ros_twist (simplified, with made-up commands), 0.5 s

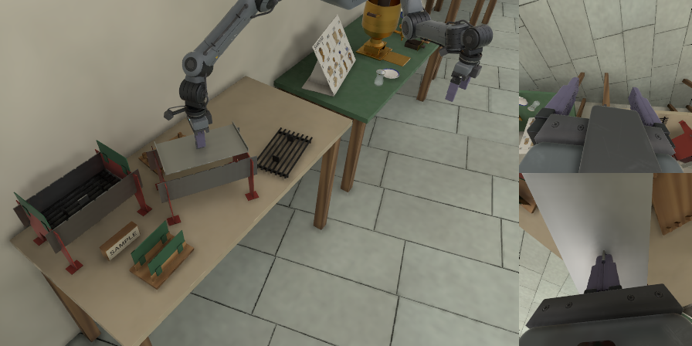R 3 -812 998, 0 0 -100, -91 41 0, 4. L 533 -45 1071, 0 0 -100, 0 -100 0, 94. Base. Camera 903 -1462 1937, -49 51 -71, 73 69 -1

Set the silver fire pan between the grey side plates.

right_twist: {linear: {x: 0.002, y: -0.008, z: -0.018}, angular: {x: 0.00, y: 0.00, z: 0.01}}
right_gripper: {position: 0.000}
left_twist: {linear: {x: 0.000, y: 0.000, z: 0.000}, angular: {x: 0.00, y: 0.00, z: 0.00}}
left_gripper: {position: 0.094}
cmd_vel: {linear: {x: 0.000, y: 0.000}, angular: {z: 0.000}}
